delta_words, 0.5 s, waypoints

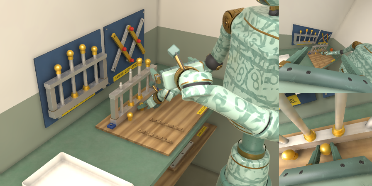R 8 1016 1652, -69 61 39, 50 0 87, 32. L 97 436 932, -20 19 96, 95 -20 24, 110. Base. Camera 1057, 0 49 87, 100 0 0

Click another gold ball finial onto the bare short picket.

R right 1 up 63 near 13 tipaway 0 close 32 L right 0 tipaway 0 B500500501
